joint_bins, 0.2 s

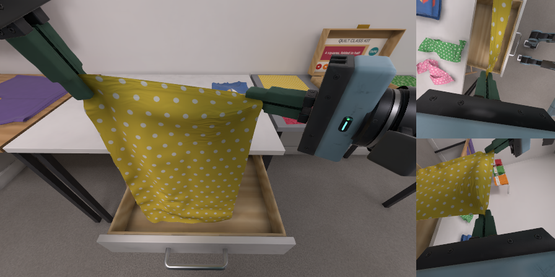R joints 119 61 -63 143 51 -34 -39, 452 -69 1063, 55 83 -10, 4 9 100, 2. L joints 153 40 -68 110 114 -107 -13, 425 154 1092, 23 -13 -96, -97 1 -23, 2. Torso joints 266. Base. Head 0 42. Camera 239 0 1173, 74 0 -67, 0 -100 0

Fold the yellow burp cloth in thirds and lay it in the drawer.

117 129 128 130 114 132 131 0 124 129 127 133 125 131 129 0 128 128 128 128 128 128
